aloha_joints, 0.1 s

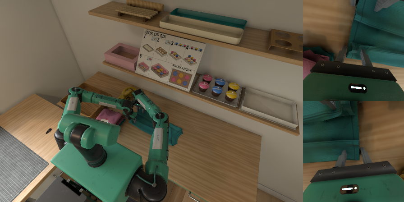R joints 80 -18 -103 40 90 -79 -120, 642 185 15, 0 -6 -100, 0 100 -6, 46. L joints 76 47 -97 114 69 -73 70, 519 192 16, 10 -5 -99, 0 -100 5, 46. Torso joints 677. Base. Camera -44 -307 1091, 58 32 -75, 49 -87 0
[1.333, 0.827, -1.701, 1.989, 1.213, -1.276, 1.222, 0.42, 1.403, -0.319, -1.795, 0.706, 1.563, -1.382, -2.094, 0.42, 0.677, 0.000, 0.000, 0.000]

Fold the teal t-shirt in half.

[1.331, 0.826, -1.701, 1.989, 1.213, -1.275, 1.223, 0.35, 1.402, -0.315, -1.796, 0.709, 1.562, -1.382, -2.094, 0.35, 0.677, 0.000, 0.000, -0.001]
